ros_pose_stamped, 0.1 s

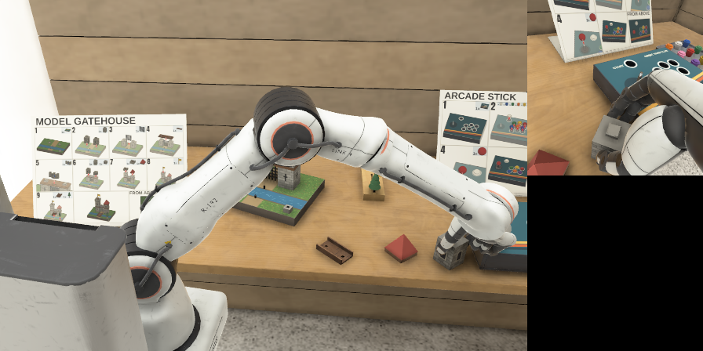R 427 -600 57, 30 29 -91, 70 -71 0, 45, tips 22 32 177, 34 98 178, 9 98 178, -14 57 87, -30 57 78. Base. Camera -521 -351 794, 83 18 -53, 21 -98 -1
pose: {position: {x: 0.4267, y: -0.5998, z: 0.0569}, orientation: {x: -0.904, y: -0.370, z: -0.199, w: 0.082}}
gripper: {position: 0.0447}
thumb: {thumb_x: 0.0217, thumb_y: 0.0317, thumb_z: 0.1765}
index: {index_x: 0.0340, index_y: 0.0977, index_z: 0.1779}
middle: {middle_x: 0.0090, middle_y: 0.0978, middle_z: 0.1778}
ring: {ring_x: -0.0139, ring_y: 0.0572, ring_z: 0.0868}
little: {little_x: -0.0300, little_y: 0.0570, little_z: 0.0781}
base: {forward: 0.0000, left: 0.0000, turn_left: 0.000}

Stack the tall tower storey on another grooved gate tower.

pose: {position: {x: 0.4265, y: -0.6001, z: 0.0567}, orientation: {x: -0.904, y: -0.369, z: -0.199, w: 0.083}}
gripper: {position: 0.0303}
thumb: {thumb_x: 0.0227, thumb_y: 0.0496, thumb_z: 0.1734}
index: {index_x: 0.0329, index_y: 0.0878, index_z: 0.1760}
middle: {middle_x: 0.0081, middle_y: 0.0890, middle_z: 0.1756}
ring: {ring_x: -0.0139, ring_y: 0.0582, ring_z: 0.0828}
little: {little_x: -0.0300, little_y: 0.0580, little_z: 0.0752}
base: {forward: -0.0001, left: -0.0002, turn_left: 0.000}
